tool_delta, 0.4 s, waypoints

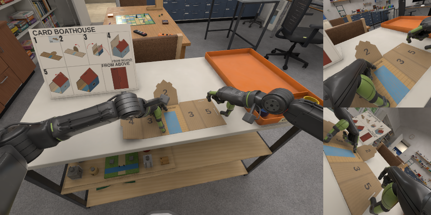R 227 449 430, -19 94 29, -64 -34 69, 37, tips 15 11 113, 15 82 114, 6 44 74, -10 40 65, -21 39 60. L 11 468 382, 43 90 -4, -10 1 -99, 69, tips 16 11 123, 15 -102 125, 6 -43 75, -10 -40 66, -22 -39 60. Base. Head -2 46. Camera 480, 0 73 69, 100 0 0

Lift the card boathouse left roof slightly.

R502501501500501500501t500500500i500500500m500500500r500500500l500500500 L499501504501500500497t498496501i500498499m500500499r500500500l500500500 B500499500 E496497
